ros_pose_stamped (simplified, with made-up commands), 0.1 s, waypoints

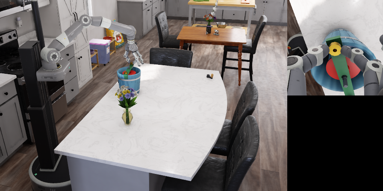R 666 332 249, 0 0 -100, 90 -44 0, 21, tips 0 -24 175, 30 95 177, 0 21 178, -30 95 176. Base. Camera 918 -2247 1234, -5 89 -46, 100 5 -1
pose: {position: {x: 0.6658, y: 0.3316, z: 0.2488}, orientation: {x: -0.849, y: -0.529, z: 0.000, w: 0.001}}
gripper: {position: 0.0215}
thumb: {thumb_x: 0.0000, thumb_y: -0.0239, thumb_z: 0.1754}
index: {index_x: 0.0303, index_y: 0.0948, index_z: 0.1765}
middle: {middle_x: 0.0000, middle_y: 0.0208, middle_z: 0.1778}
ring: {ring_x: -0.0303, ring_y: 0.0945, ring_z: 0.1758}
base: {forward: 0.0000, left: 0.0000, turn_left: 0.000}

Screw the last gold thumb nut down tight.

pose: {position: {x: 0.6651, y: 0.3320, z: 0.2497}, orientation: {x: -0.946, y: -0.325, z: 0.000, w: 0.001}}
gripper: {position: 0.0072}
thumb: {thumb_x: 0.0000, thumb_y: -0.0219, thumb_z: 0.1744}
index: {index_x: 0.0303, index_y: 0.0947, index_z: 0.1766}
middle: {middle_x: 0.0000, middle_y: 0.0168, middle_z: 0.1768}
ring: {ring_x: -0.0303, ring_y: 0.0946, ring_z: 0.1757}
base: {forward: -0.0001, left: 0.0000, turn_left: 0.001}
